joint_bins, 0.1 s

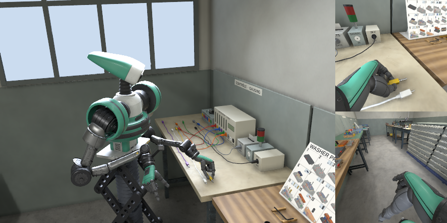R joints -29 18 -36 140 -56 -100 129, 277 -196 91, 60 0 -80, -1 -100 -1, 72, tips 15 -12 123, 15 106 124, 6 43 74, -10 40 66, -22 39 60. L joints -15 15 -16 117 -8 -50 73, 429 129 15, 32 -48 -81, -83 -55 0, 2, tips 16 -34 124, 16 -58 126, 6 -44 68, -10 -40 60, -21 -40 55. Torso joints 362. Base. Camera 753 -1244 850, -36 88 -30, 93 37 -5

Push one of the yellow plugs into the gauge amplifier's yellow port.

128 128 128 128 128 128 128 190 128 128 128 128 128 128 128 128 128 128 128 128 128 128 128 128 128 128 129 128 127 128 0 128 128 128 128 128 128 128 128 128 128 128 128 128 128 128 128 128 128 128
